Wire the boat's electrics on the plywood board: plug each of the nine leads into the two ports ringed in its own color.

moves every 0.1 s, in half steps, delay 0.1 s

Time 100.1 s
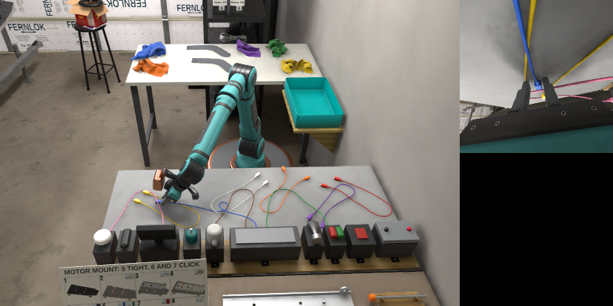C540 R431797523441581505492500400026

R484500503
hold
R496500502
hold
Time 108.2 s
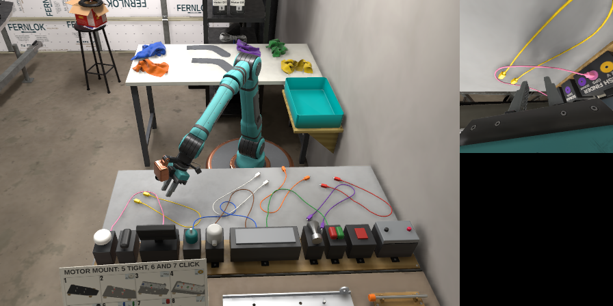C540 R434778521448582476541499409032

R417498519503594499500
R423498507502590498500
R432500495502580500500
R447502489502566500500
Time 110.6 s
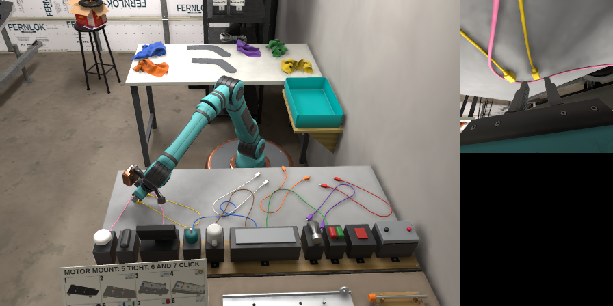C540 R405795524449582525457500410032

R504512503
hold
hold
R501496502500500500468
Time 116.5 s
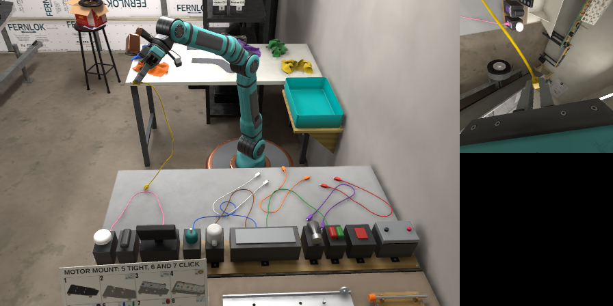C540 R429660537456555429547446430013

R650506544515468503500
R655516537515468504500
R656534526516470506500
R650566505516470506500
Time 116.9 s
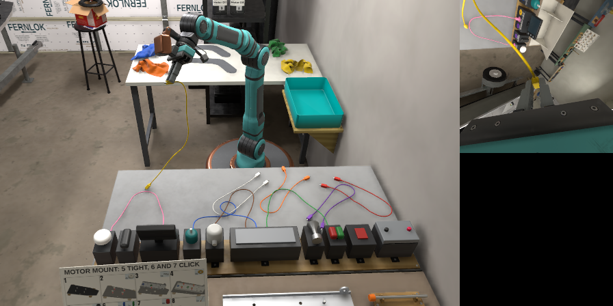C540 R454662544467560427560453435013

R637592484516470507500
R615616465515470505500
R596626453515470506500
R581632445513470507500
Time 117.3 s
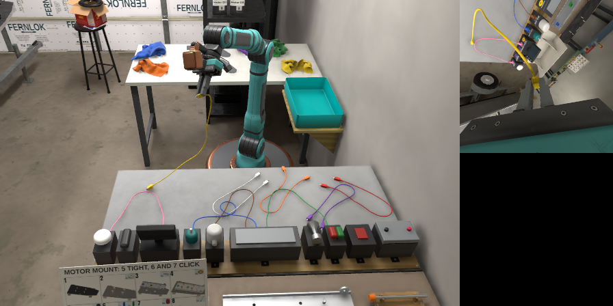C540 R480678542478566428573463443013

R576630441513470508500
R570630439513470509500
R564630435513470511500
R554632431513472511500
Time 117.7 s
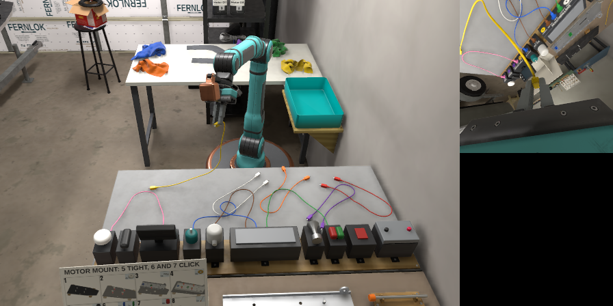C540 R496706530489572431586473457013

R550632428511472510500
R543630426511472511500
R538628424510472511500
R532630421510472512500
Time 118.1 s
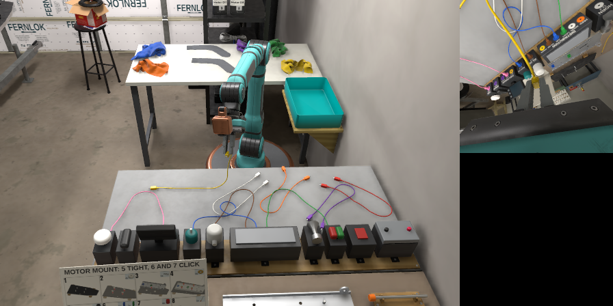C540 R505732516495576436595483472013

R527630416508472512500
R521630411507472513500
R518628407507474515500
R512630406508476513500
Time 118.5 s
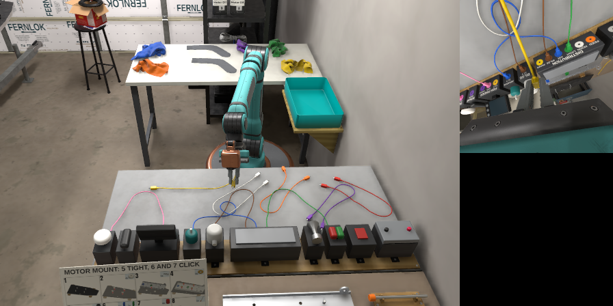C540 R510757499500580440599492489013

R512626409505478512500
R508612423502482508500
R505592444502488506500
R502560468
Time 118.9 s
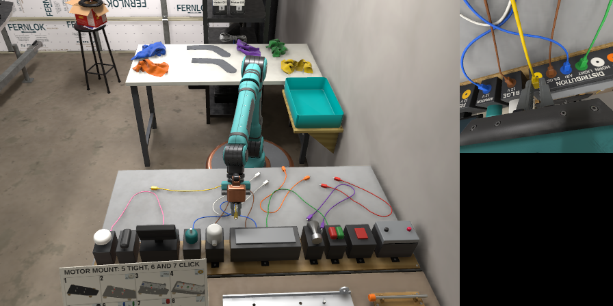C540 R511780483502582443600499503013

R501532484
R500510496
hold
hold
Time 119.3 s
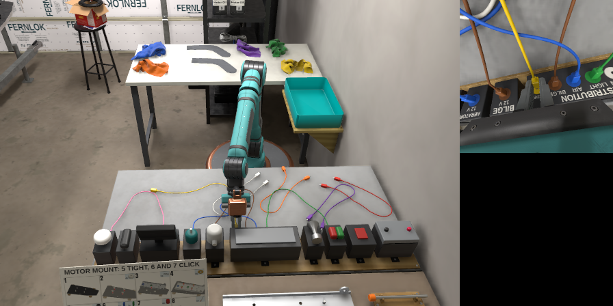C540 R511786479502582443600500504013

hold
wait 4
R496498498
R494500496
R496500490
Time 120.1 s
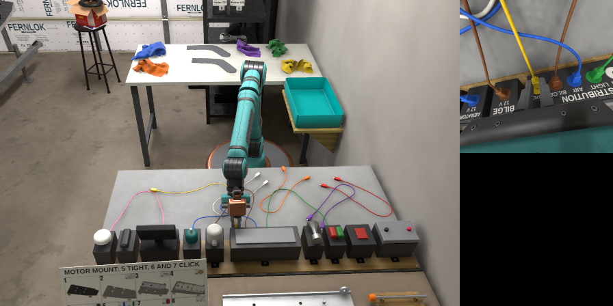C540 R511786479502582443600500504013

R498500488
R501498486
R501496484
R503496482
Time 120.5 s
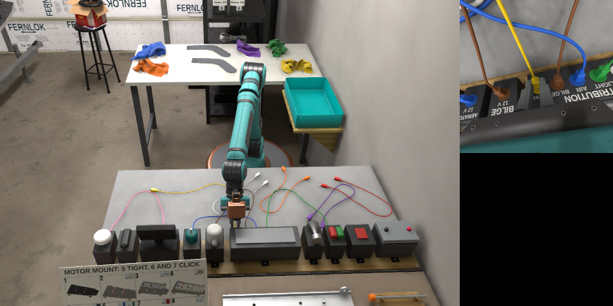C540 R511787476502582443600500504013

R501496482
R501496486
R500496488
R500496490
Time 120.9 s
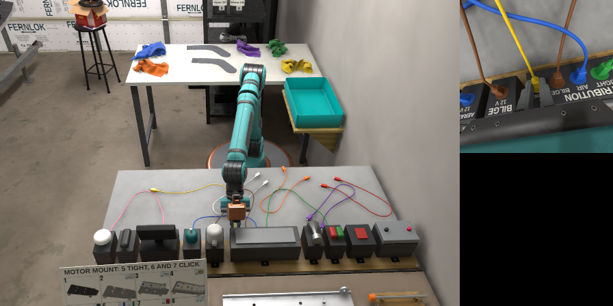C540 R511787475502583445600500504013

R500496494
R500498500
R500496504
hold
R502496504
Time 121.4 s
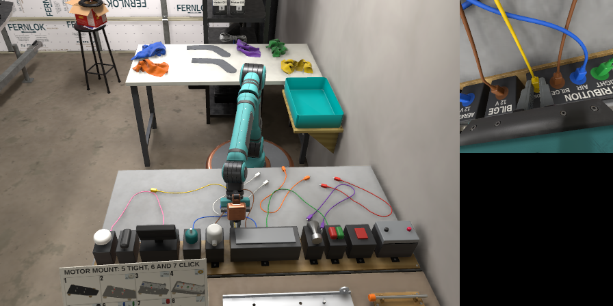C540 R511787475502582444600500504013

hold
hold
R500496504498500500519
hold
hold
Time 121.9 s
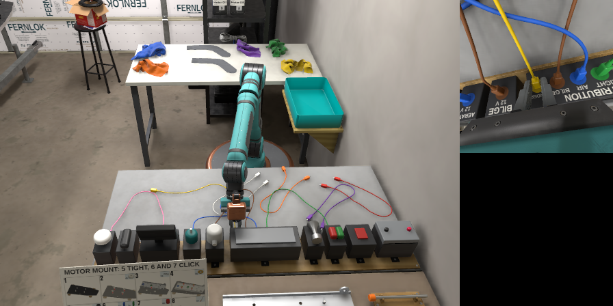C540 R511787475502582443600500504032

hold
R502490500
R502478502
R498456510500504500500
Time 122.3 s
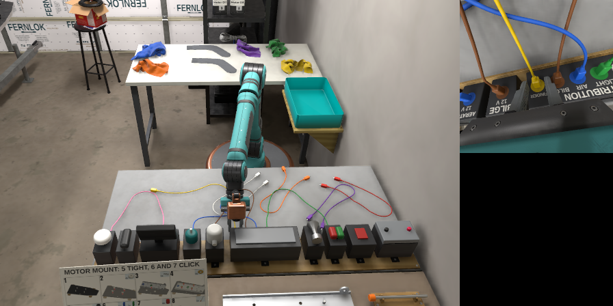C540 R511785475502582443600500504032

R489434526500510500500
R472424553500524500500
R451430585500542500500
R433452614500562500500
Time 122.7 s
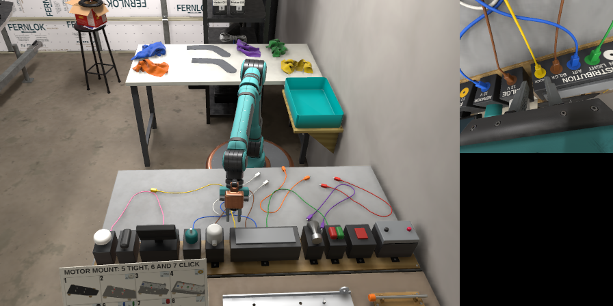C540 R506774484494582443599500489032

R420476633500574500500
R414490641500580502500
R411498639503584501500
R412498632503584501500
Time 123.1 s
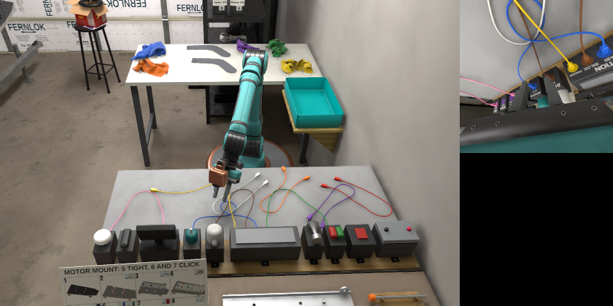C540 R490770509468582453583499443032

R411500622503586501500
R414500613501584501500
R416500607502584501500
R424498594502578501500
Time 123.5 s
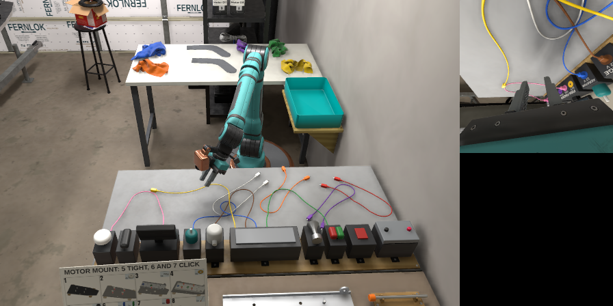C540 R474771530449582476542499409032

R436498578502570501500
R454500553502552501500
R471500531502532500500
R486498513502516500500
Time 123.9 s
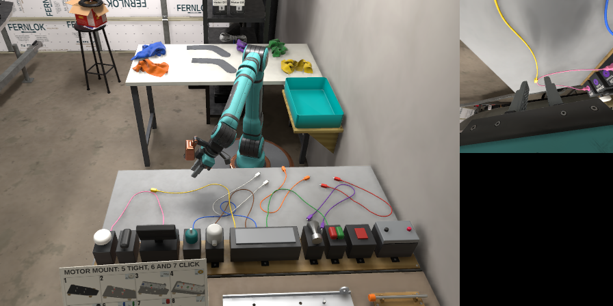C540 R465771541444583494509499400032

hold
hold
hold
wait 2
R494498502
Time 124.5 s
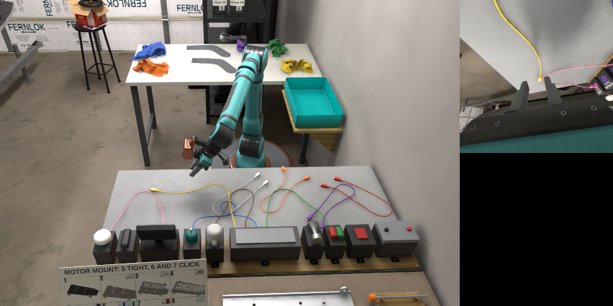C540 R464771541444583497504500400032

R484498501500504500500
R454498500500510500500
R422500497500516500500
R388504494500522500500
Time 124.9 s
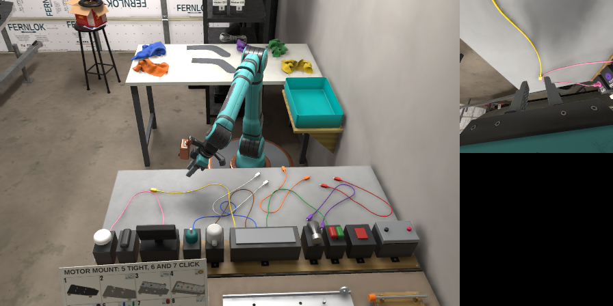C540 R458771541444583500501500400032

R370512495500526500500
R372534494500524500500
R391552496500520500500
R429552497500514500500
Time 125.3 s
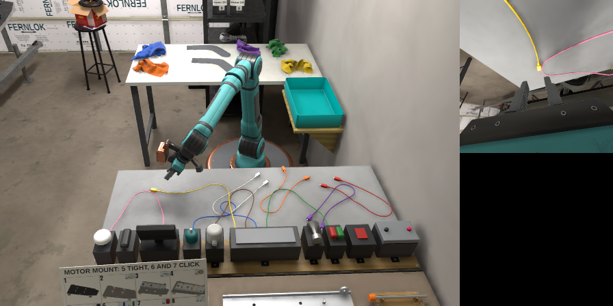C540 R433777540445583509484500401032

R462536500
R488516502
hold
hold
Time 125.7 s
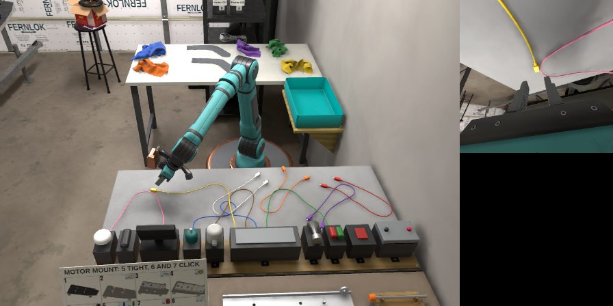C540 R428782540446583511481500402032

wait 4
R502496500
hold
hold
hold
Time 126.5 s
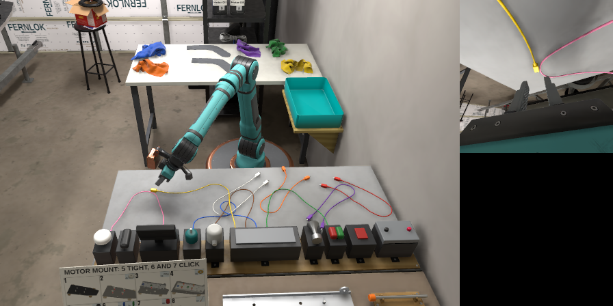C540 R428782539446583511481500402032

R500496502
R496496503500502502500
R487498505
R477498507500502502500
R473496508498502502500
R473498508499502504500
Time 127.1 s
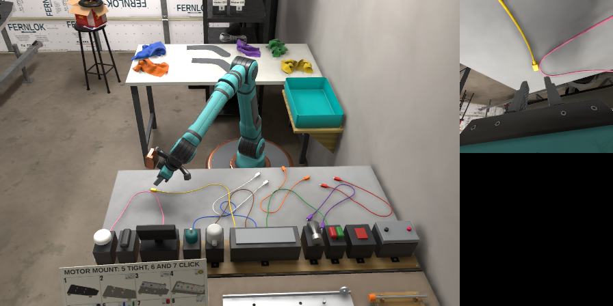C540 R424782540445583512480500402032

R481510506
R489528504500502502500
R497552503
R500568502
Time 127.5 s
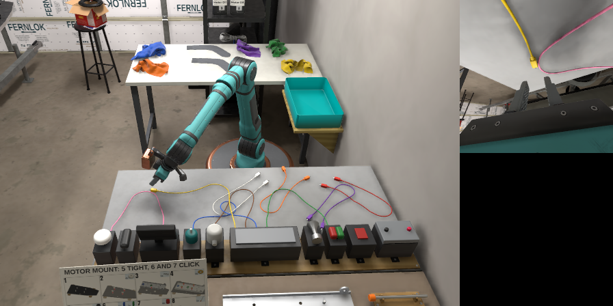C540 R421784541444582512479500402032

R500560502
R502540502
R502516502
hold
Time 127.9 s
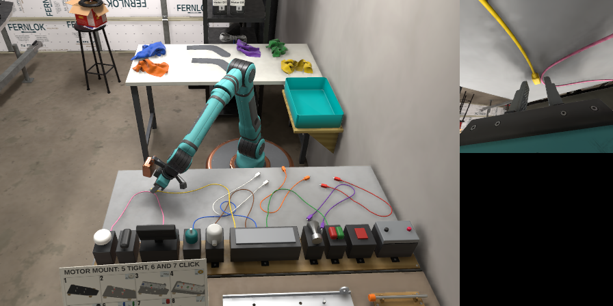C540 R421796541444582512478500402032

hold
hold
R502496502500500500468
hold
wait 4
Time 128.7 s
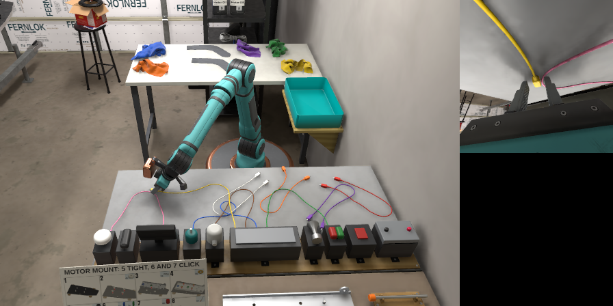C540 R421796541444582512478500402024

hold
hold
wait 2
R500488502
R500476502500498500500
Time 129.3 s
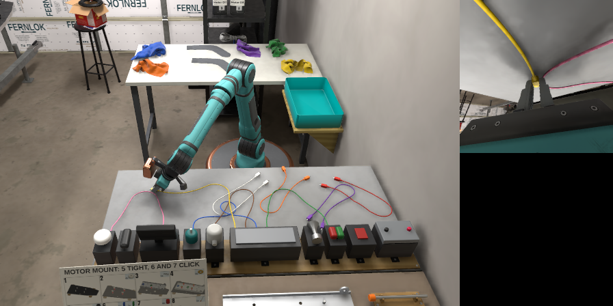C540 R421796541444582513478500402013

R503446497500496500500
R508424488500488500500
R518414468500470502500
R526426444500450502500
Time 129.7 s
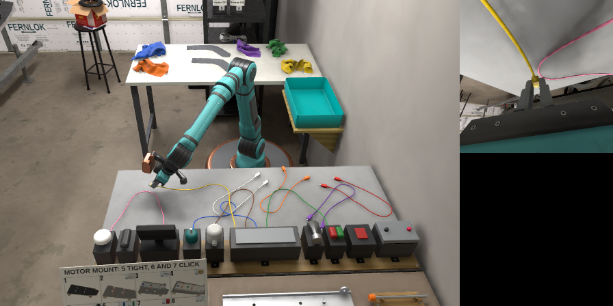C540 R422785538443582508487500401013

R538450418500430500500
R546474402498414500500
R552492394498406500500
R555496393498404500500
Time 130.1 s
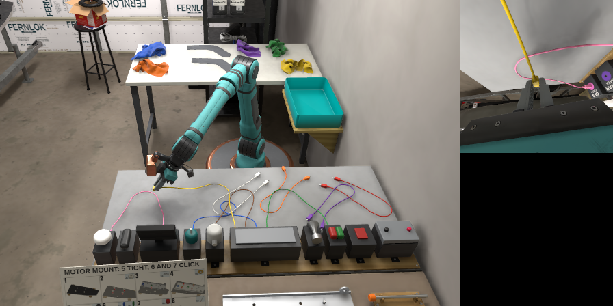C540 R429778521446582480537501407013

R555498397498408499500
R552498403497412501500
R551498408497416500500
R551498411497418500500
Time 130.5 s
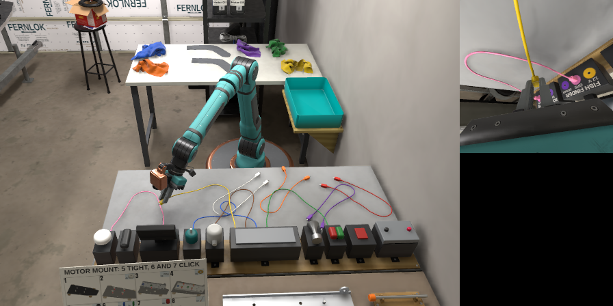C540 R439778502466582454581501442013

R553498410499418498500
R554498405499420498500
R548502407497428499500
R535518424498446499500
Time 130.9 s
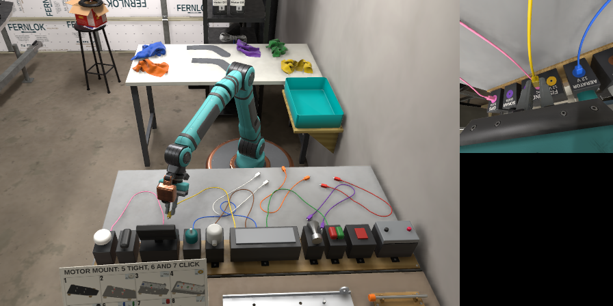C540 R447778487489582444599501483013

R524532447498466498500
R513534470
R506528488500494498500
R502516498
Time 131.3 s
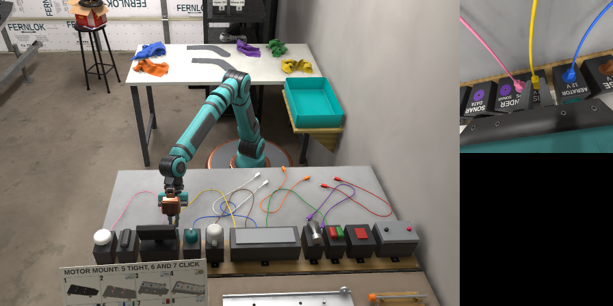C540 R451784477502581442600500503013

hold
hold
hold
R500498498
R500500494
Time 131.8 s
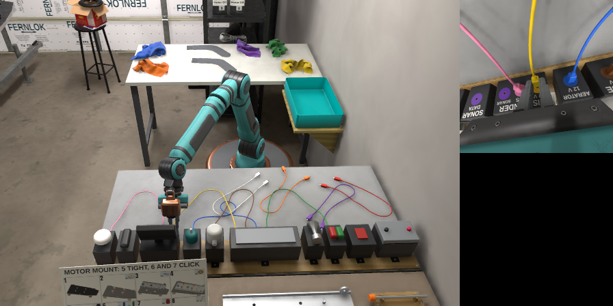C540 R451786477502582442600500504013

R500500488
R501498486
R503496484
R503496484
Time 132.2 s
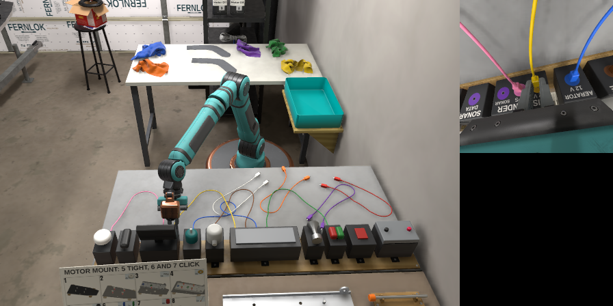C540 R451786474502582442600500504013

R503496482
R503496482
R503496486
R503496486
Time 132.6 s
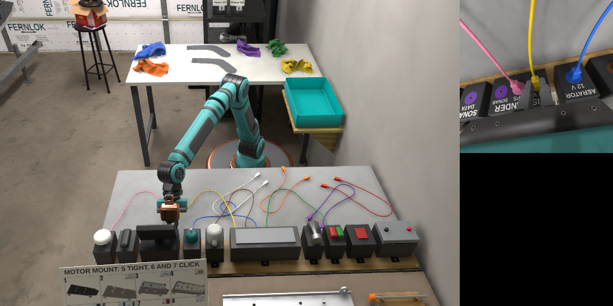C540 R451786473502583444600500504013

R502496490
R502496494
R502496498
R502496502
R504496504
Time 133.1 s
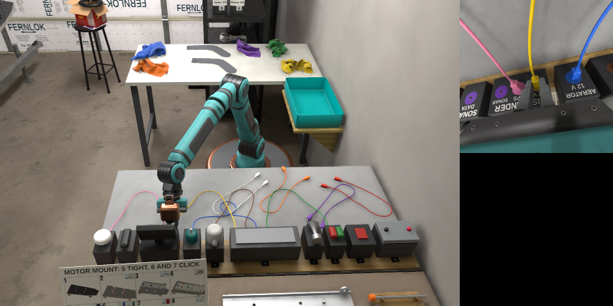C540 R451786473502582443600500504013

hold
R504496502498500500500
hold
hold
R504496502498500500519
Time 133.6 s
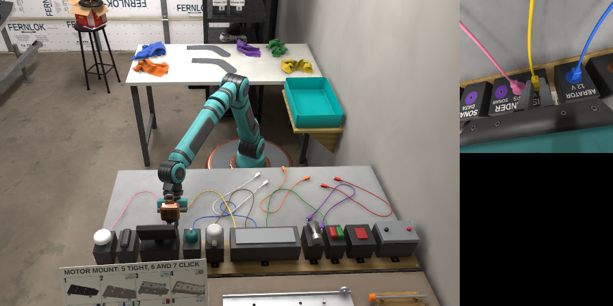C540 R451786473502582442600500503013

hold
hold
R502496502500498500500
R500494502
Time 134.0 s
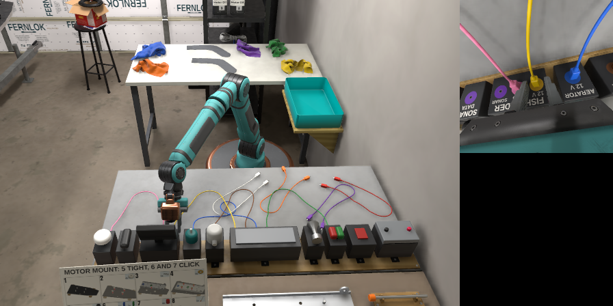C540 R451786473502581442600500504032

R502480502
R504462504
R512432512500504500500
R521410525500508500500
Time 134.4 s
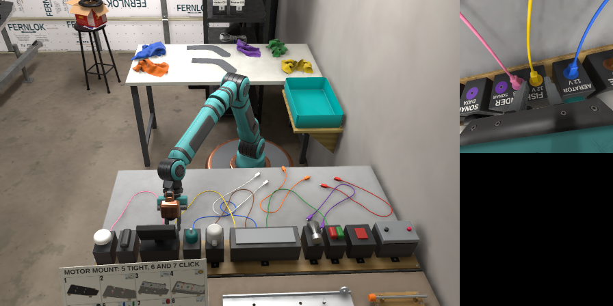C540 R451780474502581442600500503032

R545396543500516500500
R567402563500522500500
R589426583500528500500
R599456595500532500500
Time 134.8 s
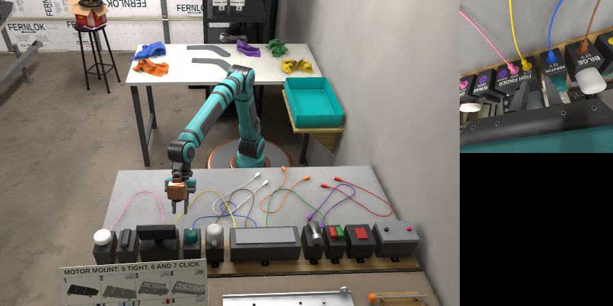C540 R460765482496581442600500493032

R605480604500536500500
R606492611500536500500
R605496616500536500500
R604496618500534500500
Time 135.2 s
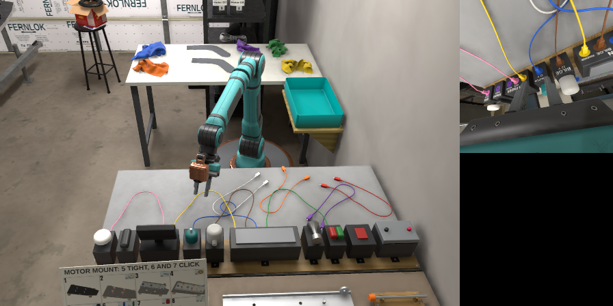C540 R481761504481581445595500468032

R604498619500534500500
R606498617500536500500
R606500612500536500500
R604498607502536499500
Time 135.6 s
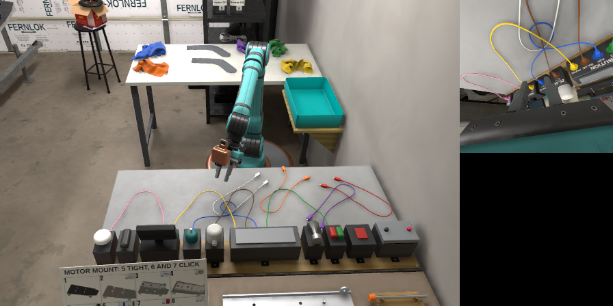C540 R499761523470581449586500449032

R605498599502536499500
R606498594502536499500
R608498583502536499500
R607500573501536499500
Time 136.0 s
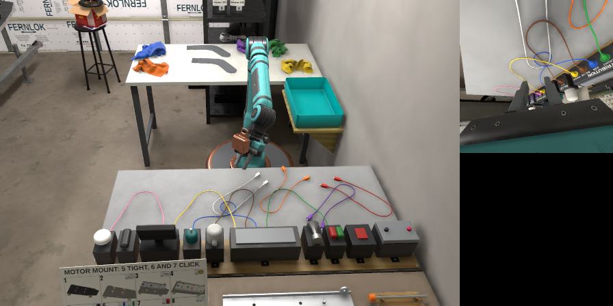C540 R521761544458580458570500429032

R607500560501536499500
R608500550501536498500
R610498538501536498500
R613498527501536498500
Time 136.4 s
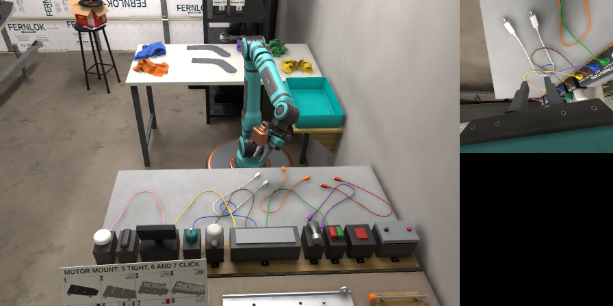C540 R541761554449580469552499414032

R613500515503536499500
R613500505503536499500
R614500497503536499500
R613500490501536498500
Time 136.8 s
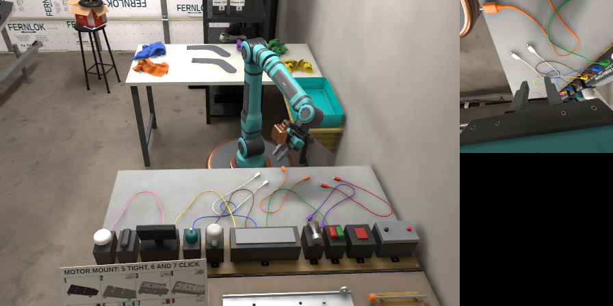C540 R561761555443580481531500405032

R613500482501536498500
R615500478502536499500
R615500476502536498500
R616500476502536498500
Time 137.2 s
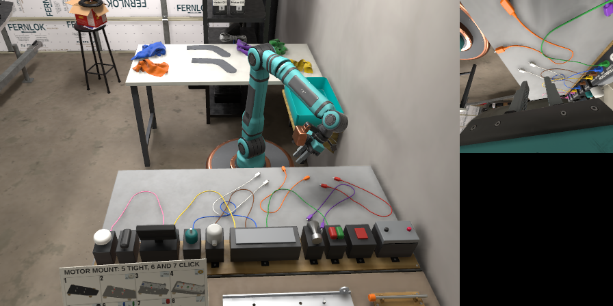C540 R583761552440580495508499400032

R614502477502536498500
R615508479502536498500
R614530484502536498500
R612554490502536498500
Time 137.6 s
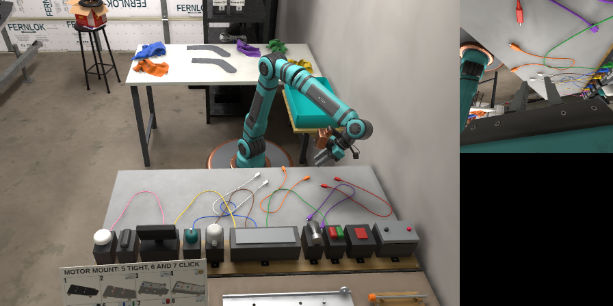C540 R604763548441580508485499401032

R600576495502532498500
R583584497502526498500
R555568496501518498500
R530542495
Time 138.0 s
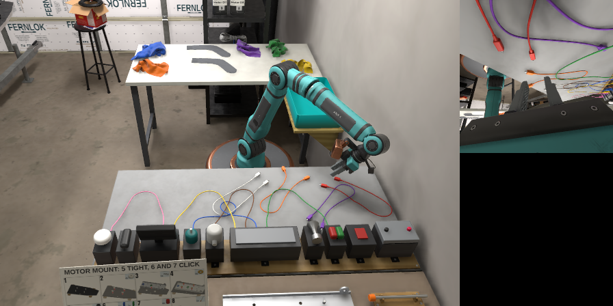C540 R619776547443580518469499405032

R509518497
hold
hold
hold
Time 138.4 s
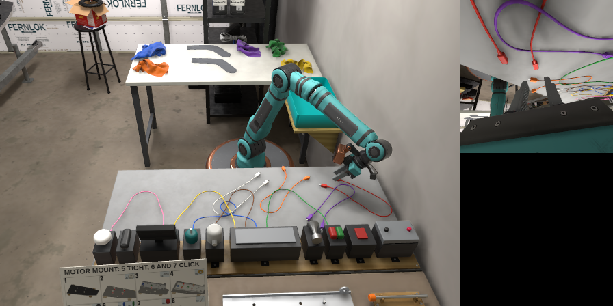C540 R622780546444580520467500406032

hold
hold
hold
R497496503
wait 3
R494498502
R491498503
R481498507500502500500
